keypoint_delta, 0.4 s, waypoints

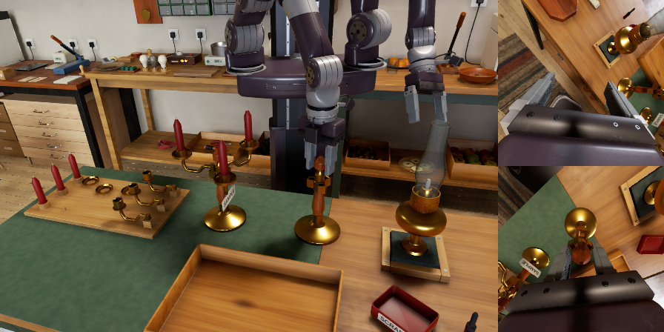R 147 437 759, 1 100 0, 75 -1 -66, 42. L 461 398 920, 1 83 -55, -90 -24 -38, 94. Base. Camera 633, -3 49 87, 100 5 0

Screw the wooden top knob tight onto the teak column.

R499499499487501449515501553 L500500500500500500500500500 B500500500
